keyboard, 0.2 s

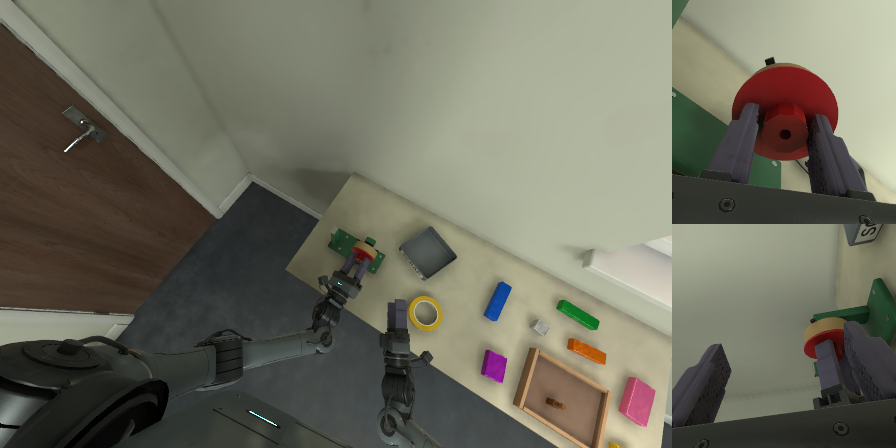R 175 777 58, 7 0 100, 0 100 0, 94. L 81 839 209, 53 0 85, 72 -52 -45, 42. Base. Camera 932, 0 93 37, 100 0 0

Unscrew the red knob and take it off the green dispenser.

L> i13 j20
